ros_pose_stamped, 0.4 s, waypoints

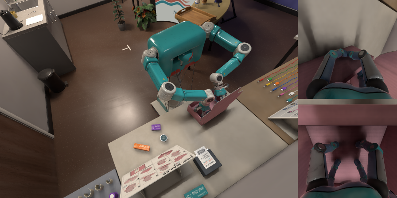R 483 -89 15, 0 0 -100, -72 70 0, 56, tips 0 -35 123, 35 0 123, 0 35 123, -35 0 123. L 517 84 39, 61 0 -79, 55 71 43, 11, tips 0 6 120, 7 0 121, 0 -19 118, -18 0 121. Base. Camera 799 -632 1035, -53 21 -82, 51 85 -11
right_pose: {position: {x: 0.4833, y: -0.0890, z: 0.0152}, orientation: {x: -0.388, y: 0.921, z: 0.001, w: 0.002}}
right_gripper: {position: 0.0563}
right_thumb: {thumb_x: 0.0000, thumb_y: -0.0351, thumb_z: 0.1231}
right_index: {index_x: 0.0349, index_y: 0.0000, index_z: 0.1230}
right_middle: {middle_x: 0.0000, middle_y: 0.0346, middle_z: 0.1231}
right_ring: {ring_x: -0.0348, ring_y: 0.0000, ring_z: 0.1233}
left_pose: {position: {x: 0.5171, y: 0.0842, z: 0.0392}, orientation: {x: 0.358, y: 0.876, z: 0.123, w: 0.297}}
left_gripper: {position: 0.0114}
left_thumb: {thumb_x: 0.0000, thumb_y: 0.0060, thumb_z: 0.1203}
left_index: {index_x: 0.0067, index_y: 0.0000, index_z: 0.1206}
left_middle: {middle_x: 0.0000, middle_y: -0.0188, middle_z: 0.1179}
left_ring: {ring_x: -0.0179, ring_y: 0.0000, ring_z: 0.1213}
base: {forward: 0.0000, left: 0.0000, turn_left: 0.000}

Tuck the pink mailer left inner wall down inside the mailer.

right_pose: {position: {x: 0.4821, y: -0.0892, z: 0.0017}, orientation: {x: -0.386, y: 0.922, z: 0.002, w: 0.002}}
right_gripper: {position: 0.0591}
right_thumb: {thumb_x: 0.0000, thumb_y: -0.0352, thumb_z: 0.1231}
right_index: {index_x: 0.0312, index_y: 0.0000, index_z: 0.1242}
right_middle: {middle_x: 0.0000, middle_y: 0.0367, middle_z: 0.1249}
right_ring: {ring_x: -0.0383, ring_y: 0.0000, ring_z: 0.1242}
left_pose: {position: {x: 0.5164, y: 0.0823, z: 0.0283}, orientation: {x: 0.358, y: 0.880, z: 0.118, w: 0.289}}
left_gripper: {position: 0.0148}
left_thumb: {thumb_x: 0.0000, thumb_y: 0.0084, thumb_z: 0.1205}
left_index: {index_x: 0.0087, index_y: 0.0000, index_z: 0.1204}
left_middle: {middle_x: 0.0000, middle_y: -0.0210, middle_z: 0.1179}
left_ring: {ring_x: -0.0202, ring_y: 0.0000, ring_z: 0.1214}
base: {forward: 0.0006, left: 0.0000, turn_left: -0.001}
